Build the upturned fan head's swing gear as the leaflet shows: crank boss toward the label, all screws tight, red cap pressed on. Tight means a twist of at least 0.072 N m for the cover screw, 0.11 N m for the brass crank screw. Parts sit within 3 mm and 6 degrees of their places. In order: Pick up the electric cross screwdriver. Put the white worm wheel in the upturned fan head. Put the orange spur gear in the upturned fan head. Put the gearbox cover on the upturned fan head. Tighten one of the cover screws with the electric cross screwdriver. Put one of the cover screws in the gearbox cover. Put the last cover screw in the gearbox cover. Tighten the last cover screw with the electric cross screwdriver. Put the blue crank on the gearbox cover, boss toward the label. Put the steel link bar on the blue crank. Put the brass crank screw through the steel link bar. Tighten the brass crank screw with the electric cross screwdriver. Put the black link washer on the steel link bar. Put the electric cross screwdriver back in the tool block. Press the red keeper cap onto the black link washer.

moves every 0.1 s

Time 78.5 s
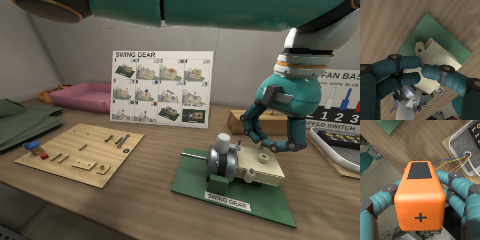C532 R588489275500600500580500560035t500474645i512526646m488526646e633441217 L545546299499600500532501405000t500510630i512493631m488494630e472483287 E505532

L501501501499500500500
L502502501
L503502501498500501500
L503503502
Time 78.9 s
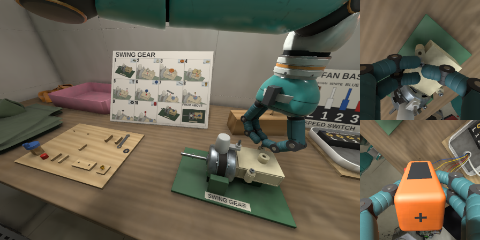C532 R588489275500600499580500560035t500474645i512526646m488526646e633441217 L546547299498600498532499405000t500510630i512493631m488494630e474483286 E505532

L503503502499501500500
L503504501499501500500
L502505501
L500505501
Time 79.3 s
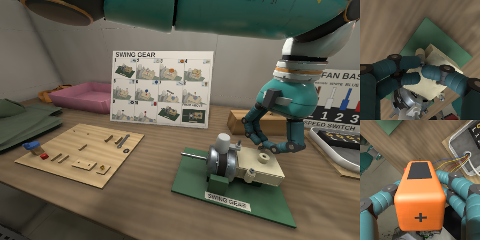C532 R588489275500600499580500560035t500474645i512526646m488526646e633441217 L547549300498600497531498405000t500510630i512493631m488494630e476484285 E505532

L500505500
L500505500
L500504500
L500502500
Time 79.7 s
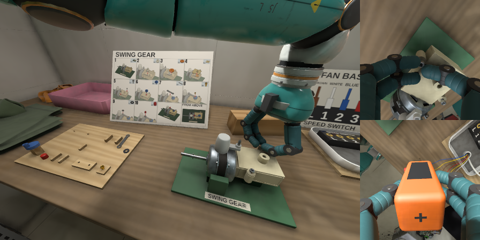C532 R588489275500600499580500560035t500474645i512526646m488526646e633442217 L547551300498600497531498405000t500510630i512492631m488494630e476485284 E505532

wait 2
L500500500
hold
Li500502499
Lt500499500i500501500
Lt500501500i500499500m500499500
Lt500503500i500498500m500497500
Lt500504500i500496500m500496500
hold
